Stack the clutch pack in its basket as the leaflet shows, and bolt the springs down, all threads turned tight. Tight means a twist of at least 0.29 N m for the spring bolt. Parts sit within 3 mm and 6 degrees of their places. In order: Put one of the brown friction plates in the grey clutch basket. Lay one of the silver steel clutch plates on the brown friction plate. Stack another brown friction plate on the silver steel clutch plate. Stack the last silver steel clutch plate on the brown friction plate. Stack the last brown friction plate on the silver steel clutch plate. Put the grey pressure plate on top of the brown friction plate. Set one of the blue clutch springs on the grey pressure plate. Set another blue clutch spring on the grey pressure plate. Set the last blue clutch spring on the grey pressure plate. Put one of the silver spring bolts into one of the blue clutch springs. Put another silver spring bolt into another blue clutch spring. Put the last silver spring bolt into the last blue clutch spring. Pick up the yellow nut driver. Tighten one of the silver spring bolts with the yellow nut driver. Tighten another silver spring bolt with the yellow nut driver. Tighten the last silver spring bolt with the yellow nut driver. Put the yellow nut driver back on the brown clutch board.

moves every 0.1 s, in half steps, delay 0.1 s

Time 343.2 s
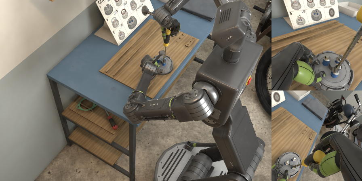C551 R542789578500600501555500584025t515525625i521566626m503565626r487558621l472561609e588713591 L532842577552576540560502420010t519472624i517437625m507456573r490459565l479461559e502800464

Rt500496500i500505500m501506500r500512500l499511500
Rt500497500m500504500r500510500l500510500
Rt500499500r500507500
Rt500501500
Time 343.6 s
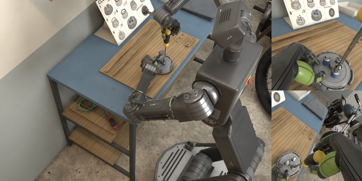C551 R542790578500600501554500584034t515522625i521571626m504571625r487570621l472572609e588713591 L532842577552576540560502420010t519472624i517437625m507456573r490459565l479461559e502800464

hold
Ri500499500
R501500497500478500500t500494500i500506500m500506500r500507500l500507500
R501500497500436500500
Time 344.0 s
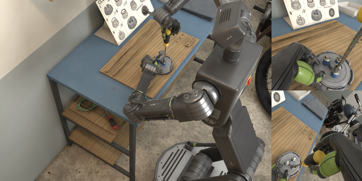C551 R542790578500600501549500587036t515521625i521572626m504572626r487573621l472575609e588713592 L532842577552576540560502420010t519472624i517437625m507456573r490459565l479461559e502800464

R502498499500406500500e553494520
R502496499502396499500
R502498499502394499500
R501498497500394500500e604528538
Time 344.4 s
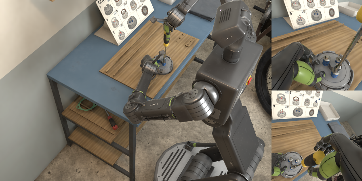C551 R542790578500600501487499599045t515517625i521577626m504577626r487578621l472580609e598713596 L532842577552576540560502420010t519472624i517437625m507456573r490459565l479461559e502800464

R501498497500398500500
R501498497502398499500e614568535
R502498499502402499500
R502500499500410500500
